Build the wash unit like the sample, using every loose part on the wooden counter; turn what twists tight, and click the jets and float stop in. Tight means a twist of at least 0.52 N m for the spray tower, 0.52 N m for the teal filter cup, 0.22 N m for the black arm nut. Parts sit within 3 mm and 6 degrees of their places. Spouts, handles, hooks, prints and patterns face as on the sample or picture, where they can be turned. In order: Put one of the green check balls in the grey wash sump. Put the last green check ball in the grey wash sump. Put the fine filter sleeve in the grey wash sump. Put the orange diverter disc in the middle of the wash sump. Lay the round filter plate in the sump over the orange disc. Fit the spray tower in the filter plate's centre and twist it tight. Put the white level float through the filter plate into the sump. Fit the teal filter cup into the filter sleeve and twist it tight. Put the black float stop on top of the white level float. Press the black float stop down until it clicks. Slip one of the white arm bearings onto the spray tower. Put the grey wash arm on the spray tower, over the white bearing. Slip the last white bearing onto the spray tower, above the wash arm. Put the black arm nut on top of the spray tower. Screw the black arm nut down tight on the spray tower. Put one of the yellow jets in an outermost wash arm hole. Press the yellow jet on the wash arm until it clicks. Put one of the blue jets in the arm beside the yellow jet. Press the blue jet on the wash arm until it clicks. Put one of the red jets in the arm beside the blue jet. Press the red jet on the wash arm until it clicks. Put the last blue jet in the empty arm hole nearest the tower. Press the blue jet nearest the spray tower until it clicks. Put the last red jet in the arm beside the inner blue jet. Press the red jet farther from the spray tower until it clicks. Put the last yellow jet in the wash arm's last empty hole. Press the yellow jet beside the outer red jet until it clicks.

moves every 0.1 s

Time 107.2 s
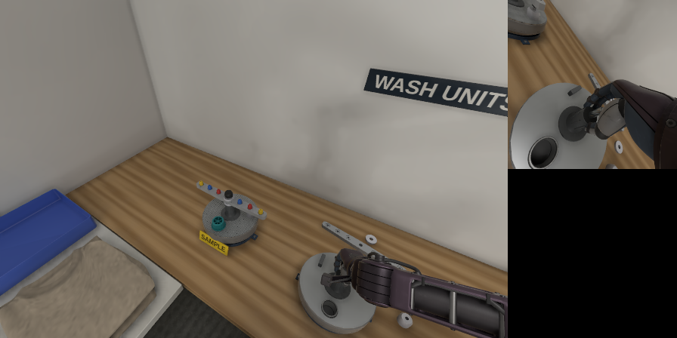C539 R556644316500600500524500597020t505521603i524552605m505555605r492535547l482535542e598572253

R499499499500506499500
R499499499500505500500
R499499499500505500500t519544475i494475488r500501500
R499499499499505500500
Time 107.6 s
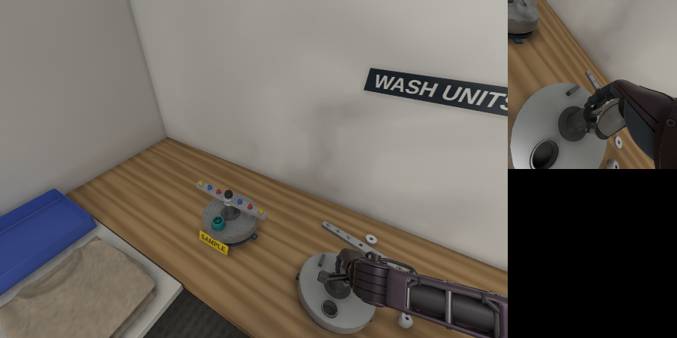C539 R556644316500600500530500595020t504521603i522553605m505555605r492536547l482535542e598572254

R499499499499507500500t521544474
R499499499500510500500
R499499499500510499500
hold
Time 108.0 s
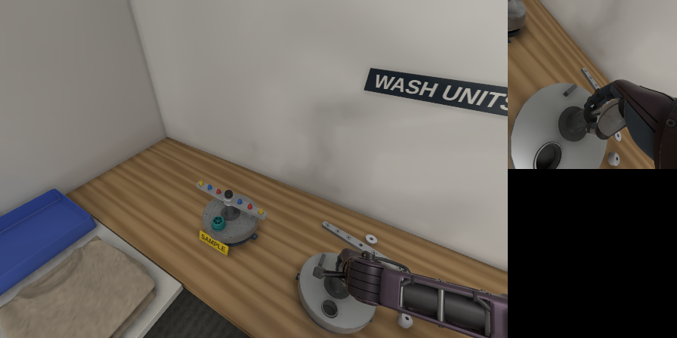C539 R556644316500600500540500592020t503521603i522552605m505555605r492536547l482535542e596574255

hold
Rt522544474i494475487m499476487
hold
Rt519538483i495480491m499481491
Rt507513498i498493498m499493498
Rt500499500i500501500m500501500
Rt501497500i501503500m501503500
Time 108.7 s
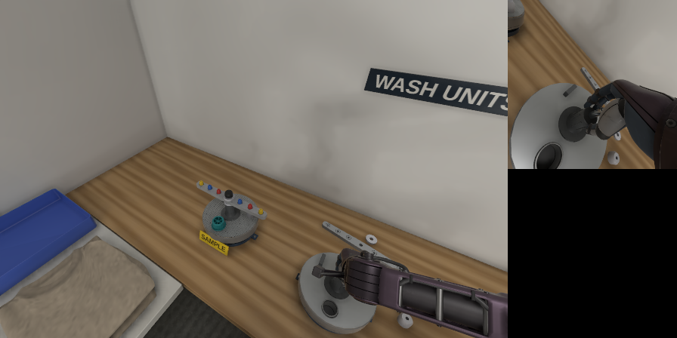C539 R556644316500600500540500592023t501519603i522553605m505557606r492536547l482535542e596574255

Rt501495500i500505500m500505500
Rt506488500i500515499m500514499r500500501l501498502
R499500499500499500500t508491501i499516499m500512499r500498505l500498504
R499500500500493500500t508495501i497511500m500506500r500499504l500499503
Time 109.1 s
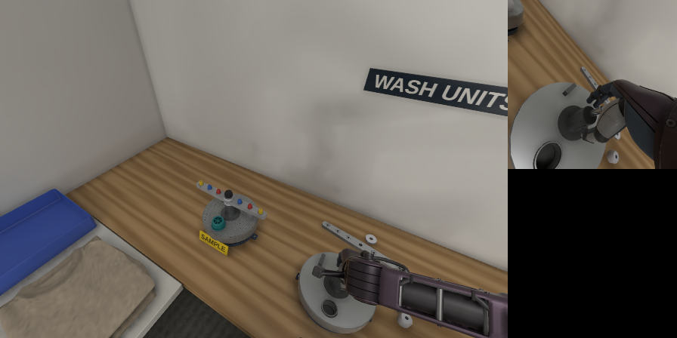C539 R556644316500600500540500592046t508510604i522568605m505569605r492535550l482533545e596574256

R499500500500486500500t505500501i498502500m500499500r500497504l500499505e506492495
R499499500500482500500r500498503
R498499499500481500500t502501500r500499503
R498499499500481500500t501501500
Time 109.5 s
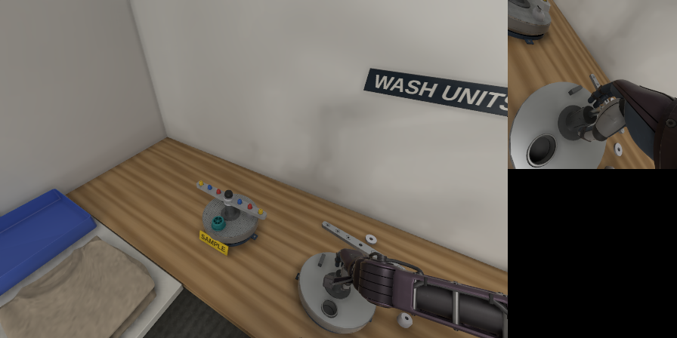C539 R556644316500600500516500599044t512511604i521568605m505567605r492533554l482532549e599571253

R498499500500481500500t501501500i499499500l500500501
R499500500500481500500r500501501
R499499500500481500500e503487499
R499499500500481500500
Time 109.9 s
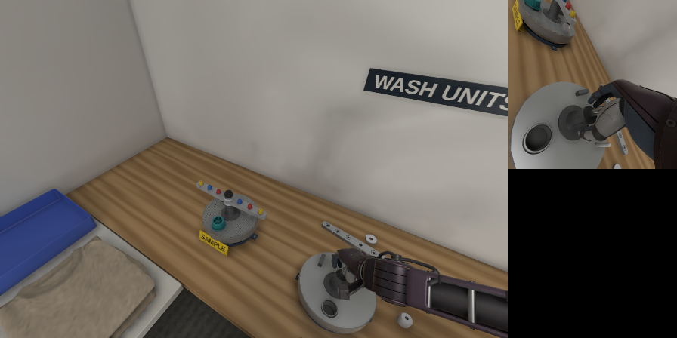C539 R556643316500600500489500599043t512511604i520567605m505567605r492534555l482532550e600567252

R498499500500481500500
R498500500500481500500
R498500499500481500500
R499500500500481500500
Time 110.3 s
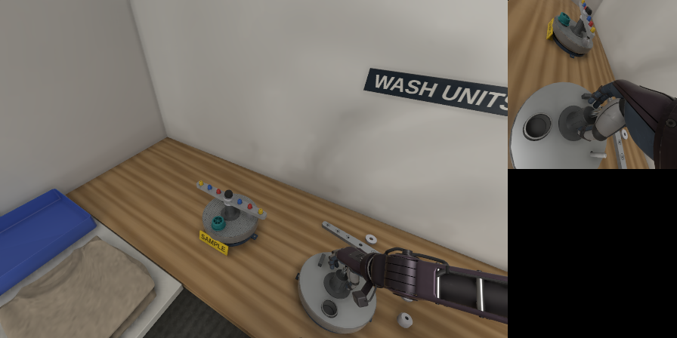C539 R556644316500600500463500593043t512511604i520567605m505567605r492534555l482532550e600561253

R499499500500482500500t500505500i500495500m500495500
R499499500500488500500
Rm500495500
Rt500504500i500496500m500495500
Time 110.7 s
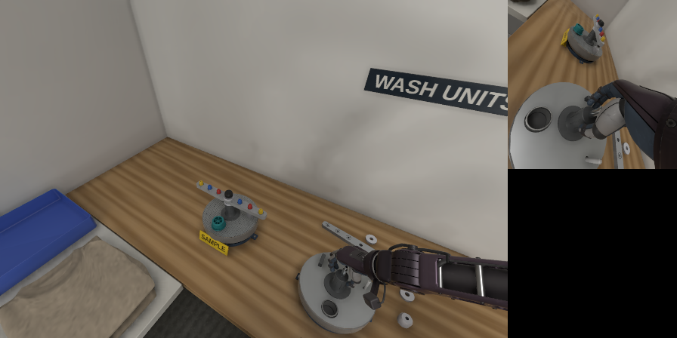C539 R556644316500600500450500587034t512516604i520563605m505563605r492534555l482532550e597554257

Rt500504500i500496500m500495500
Rt500504500i500496500m500495500
Rt500504500i500496500m500495500
Rt500499500i500496500m501500500
Ri500496500m500501500
Rt501505499i500499500m500497499
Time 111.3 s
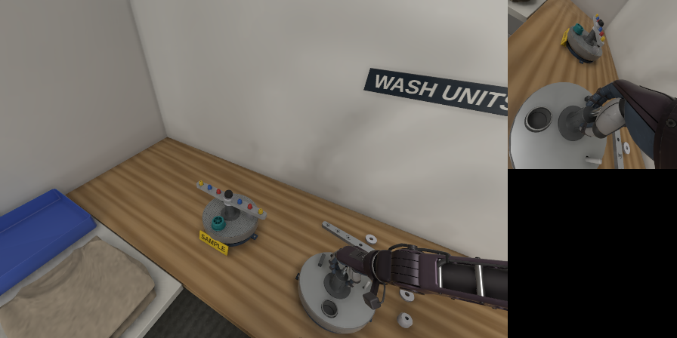C539 R556644316500600500450500587026t513519604i520557605m505557605r492534555l482533549e597554257

Rt501514497i500496499m500493498r500500498l501501499
Rt501515497i499495499l501501498
Rt501515496i499493498m500492497r500500497
Rt501516496l500500498
Rm499491497r500500498l500500498
Ri499493498r500500498
Rt502517496r500500498l500500498
Ri499492498r500500498
Rt502518495r500500498l500501498
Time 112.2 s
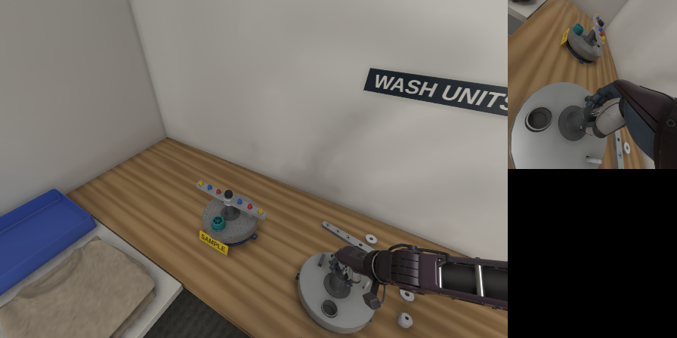C539 R556644316500600500450500587024t512520604i520557605m505557605r492534550l482533545e597555257

Rm500491497r500500498
R498500499500503500500t503528490i499487496m500486494r499501498
R498500499500508500500t505537483i498482493m500481491l500501499
R498500500500511500500t505538482i498482493
R498500500500512500500t507541479i497480492m499479490r500501499
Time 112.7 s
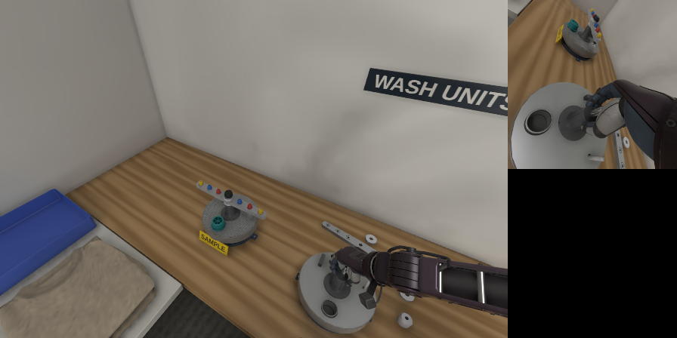C539 R556644316500600500456500590023t511520604i520556605m507557605r491535548l482535544e599559255

R498499500500513500500t508543476i497480491m497477488l500500499e505512492
R498499500500513500500r500501499
R498499499500513500500t510543476i496480492
R499499500500513500500
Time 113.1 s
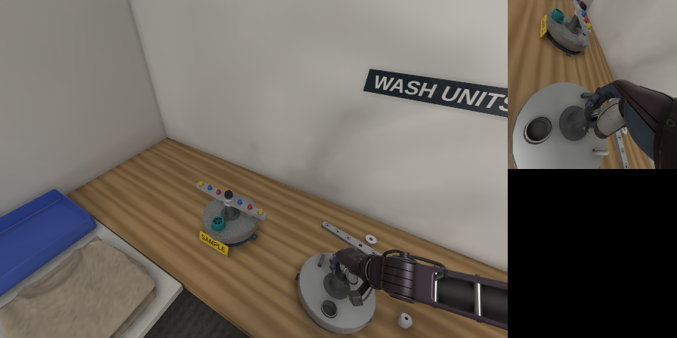C539 R555644316500600500472500596022t507521604i521554604m506557605r492536547l482535543e600564252

R500499501500512500500
R500499501500513499500t516542476
R501499501500513499500
R501499500500513499500t519543475m498475487
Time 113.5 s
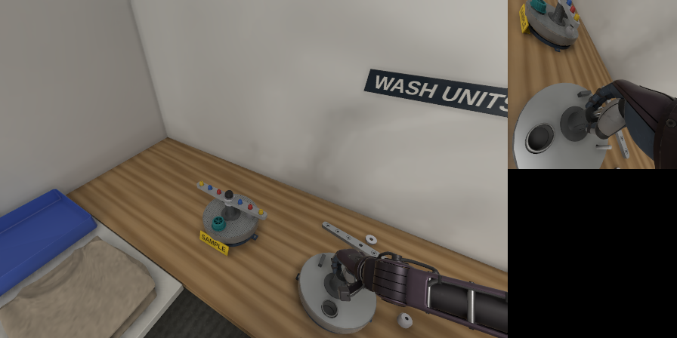C539 R555644316500600500491500600021t503521603i520553604m506558605r491536547l482535543e601568251

R502499500500513500500
R502499501500514500500t521543475
R502499500500513499500
R502499500500509499500t524543474m497474486e498502503
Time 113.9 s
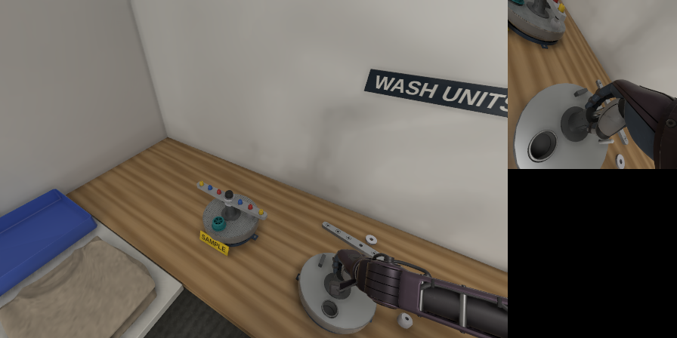C539 R555644316499600500505500600020t501522603i520552604m507558605r491536547l482535543e600572251

R502499500500507499500
R503499500500506499500
R500500500500500500500
hold
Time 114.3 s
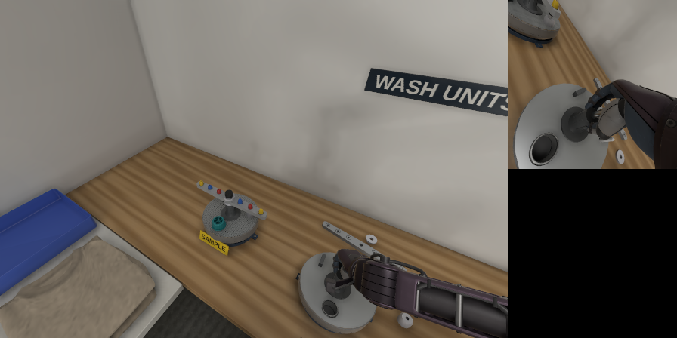C539 R555644316500600501510499600020t500522603i520551604m505558605r491536547l482535543e600572252

hold
hold
hold
R500500500500508500500
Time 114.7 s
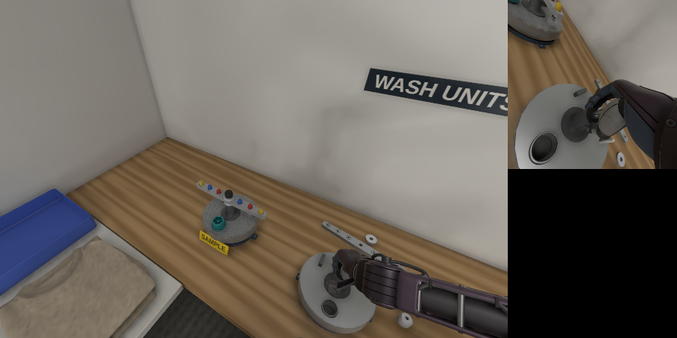C539 R555644316499600501509499600020t500522603i520552604m505558605r491536547l482535543e600572252

R500500500500512500500
R501500500500511499500
R501499500499506499500
hold
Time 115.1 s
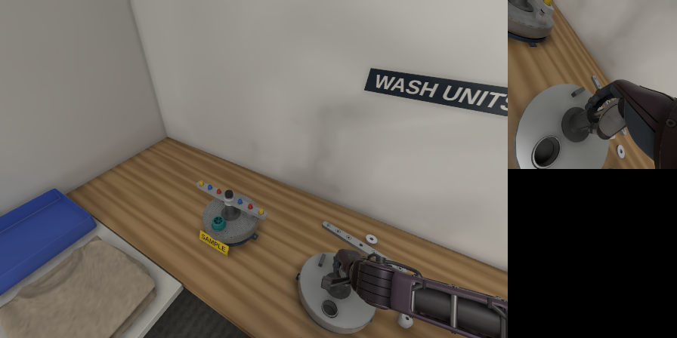C539 R555644316499600501518500598019t498523602i520551604m505558605r491536547l482535543e599573252

hold
R500500499500500500500
hold
hold
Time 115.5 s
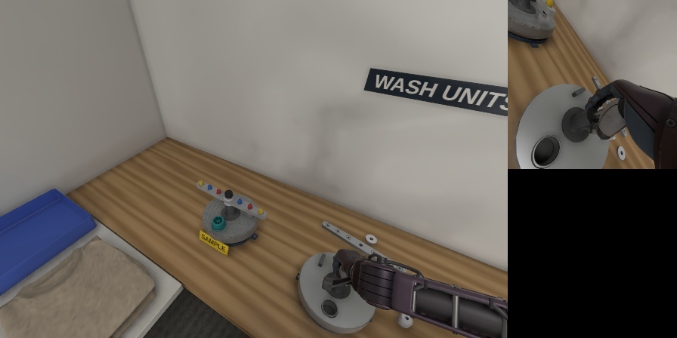C539 R554644316499600501516499599019t499523602i520551604m505558605r491536547l482535543e599573252

hold
R500499500499503499500t524541479i497486493m499477488
R501499500t512517496i498494498m499489496
R501499500500503499500t500499500i500501500m501500500
Rt501497500i500503500m502503500
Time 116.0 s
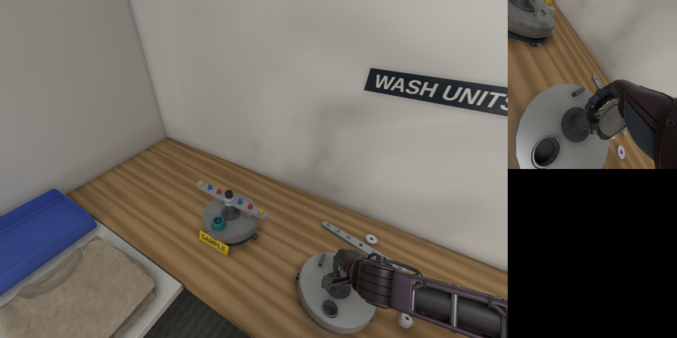C539 R555644316499600501518499598021t497522602i520551604m504559605r491536547l482535543e599573252

Rt501496500i500505500m501504500
R500500499t507489501i500512501m500511500r500500502l500499503
Rt511490502i500514501m500508500r500499503
Rt511495502m500502500r500498506l501498505
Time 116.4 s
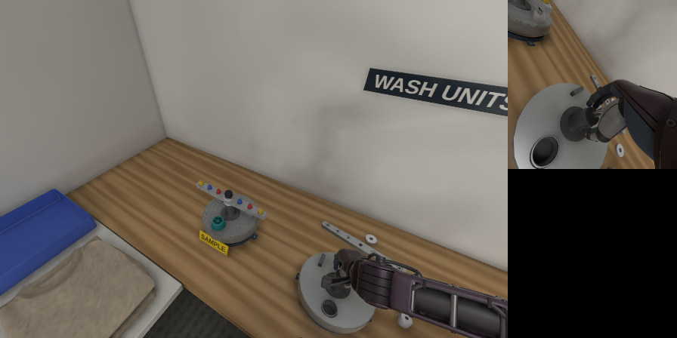C539 R555644316500600501519499598035t501515603i520560605m505566606r492536548l481534544e599573253

Rt508500501i500503500r500499503l500500503
R499493500500501500500t505502501l500500503
R500481499500502500500i500498500r500500502l500500501
R509476496500505500500l500500501
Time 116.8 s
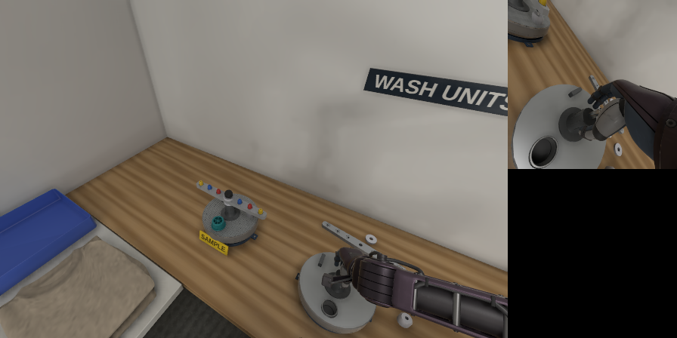C539 R555641316500600501521499598040t511513604i520566605m505565605r492534552l481534548e599572252

R524481490499509500500t501501500l501500501
R538494486499511500500r500500502e516492476
R545509484499511500500e516498472
R545520484500510500500t500498500i500502500m500502500l500500501e513506472
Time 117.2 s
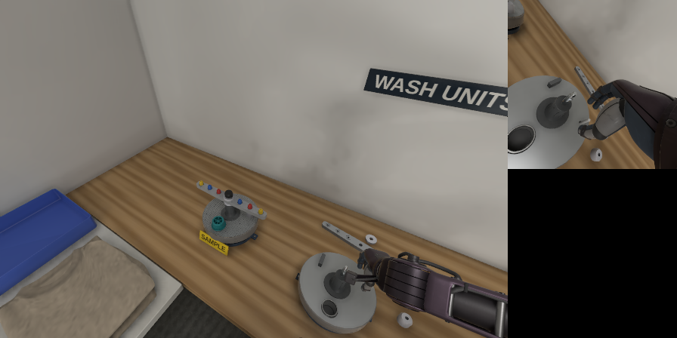C539 R569638312499600500534500594039t512514605i520566605m505565605r492534554l482533549e605569244

R544525484500509499500r500500501e511509473
R543527484500509499500e508510476
R543527484500509500500l500499500
R541529485500509500500
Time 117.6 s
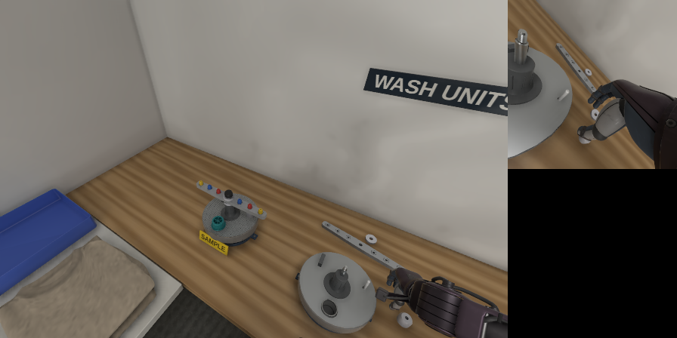C539 R587648305499600500546500589043t512512605i520567605m505567605r492534555l482533550e609572233

R538531486500508499500
R529530489500507499500
R515527494500505500500
R504519498
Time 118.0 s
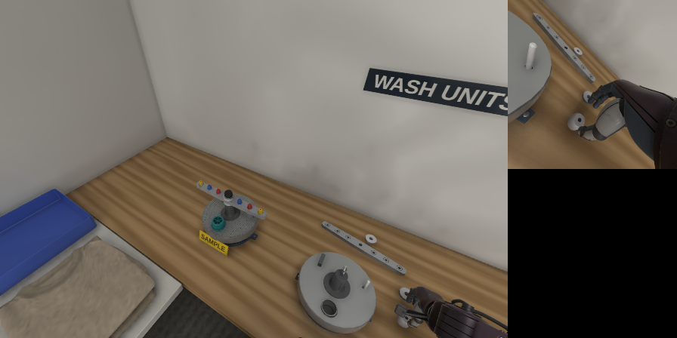C539 R599661301500600500554500584043t512512605i520567605m505567605r492534555l482533550e608579229

R499509500
R499502500500500499500
R499499500
hold
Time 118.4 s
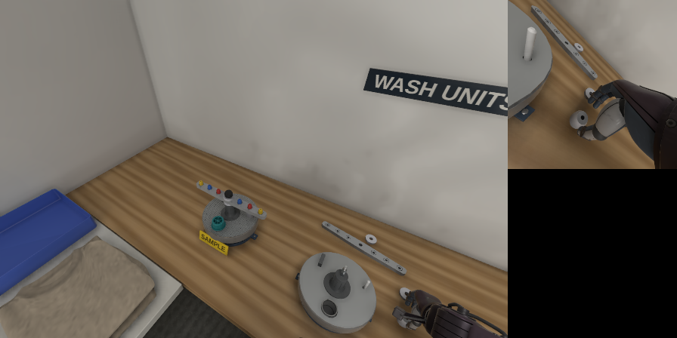C539 R599663301500600500554500584043t512512605i520567605m505567605r492534555l482533550e608580229

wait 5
R499499501
hold
hold
hold
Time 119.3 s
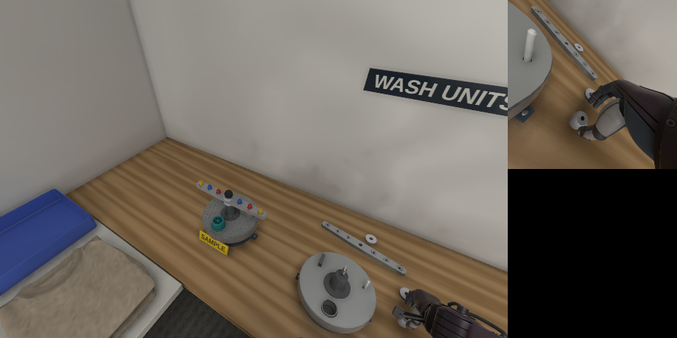C539 R599663301500600500554500584043t512512605i520567605m505567605r492534555l482533550e608580230

R499508500e498502504
R499516500
R499520500
R499518499t501505500i500495500m500495500
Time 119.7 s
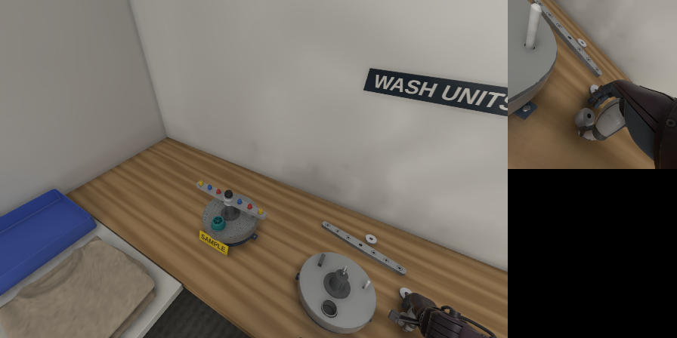C539 R599669301500600500554500584043t512512605i520567605m505567605r492534555l482533550e606583231

R499510500
Rt500505500i500495500m500495500
Rt500505500i500495500m500495500
Rt500504500i500496500m500495500
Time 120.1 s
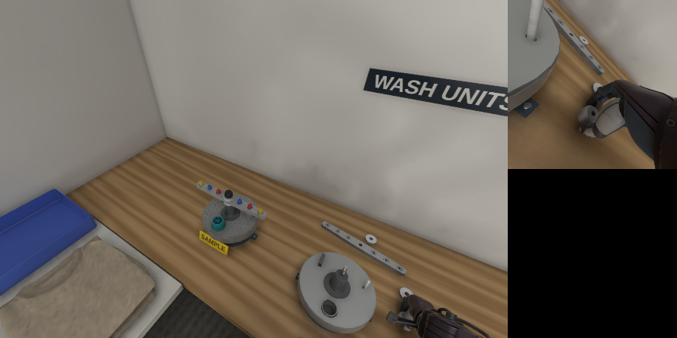C539 R599671301500600500554500584030t513517605i520561605m505561605r492534555l482533550e605585232

Rt500504500i500496500m500495500
Rt500504500i500496500m500495500
Rt500500499i500496501m500499500
Ri500496500
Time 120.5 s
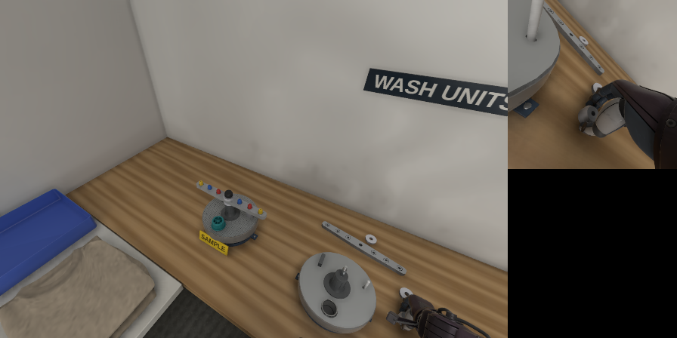C539 R599671301500600500554500584027t513518605i520557606m505558606r492534555l482533550e605585232

Rt500506499i499499500m500497499
Rt501514498i499497499m500493498r500500498l501501499
Rt502519496i499495498m500491497l501501498
R498493500t501514497m500492497r500500497
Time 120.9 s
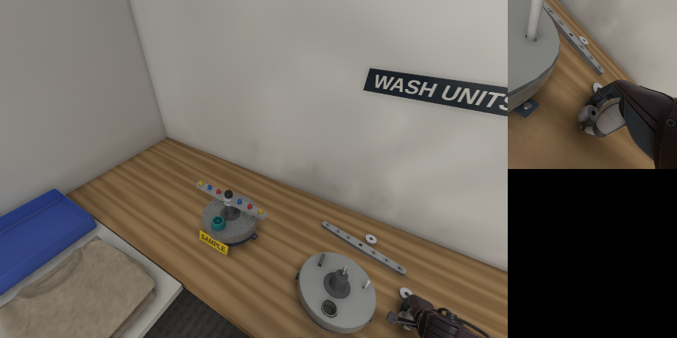C539 R599671301500600500554500584024t513520604i520557605m505558606r492534554l482533548e605585232

R496482501t501514497i499493498m500491497l501500498
R491471504r500500498l500500498
R483463508t501515496r500500498e506480503
R476461513r500500498l500500498e503480510
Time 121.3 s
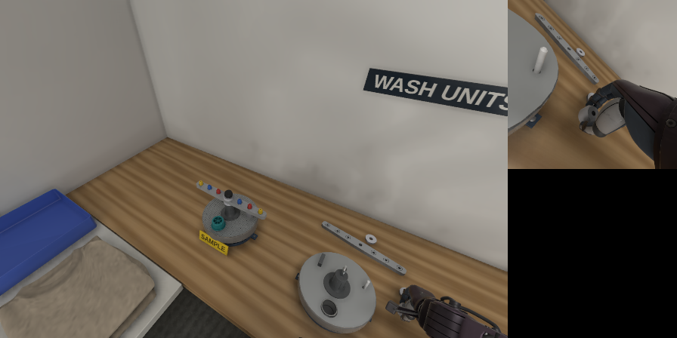C539 R596661303500600500555500584024t513520605i520556605m505557606r492534552l482533546e607580232

R471462516t501517496r500500498e500482515
R468464517t501518495i499493498m499490496r500500498l500501498e497486518
R467465517r500500498e495486521
R466468517t501519495i499492498r500501498l500501498e493487523
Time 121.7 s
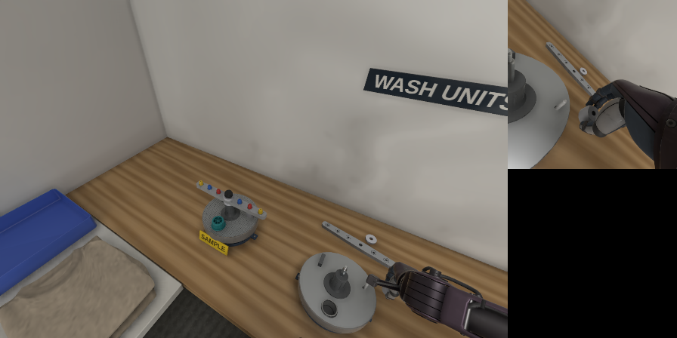C539 R583644310500600500554500584024t513520605i520556605m505557605r492534549l482534544e606573239

R466474517e491489524
R473486514l500501499
R484503508500499500500r500501499
R494512503
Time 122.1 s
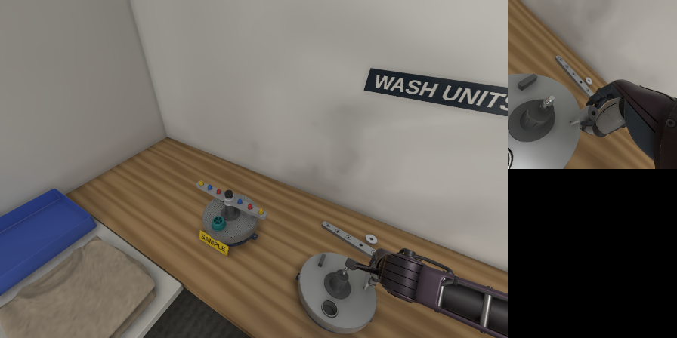C539 R574641315500600500554500584024t513520605i520556605m505557605r492535548l482535543e603571246

hold
hold
hold
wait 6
R498501499
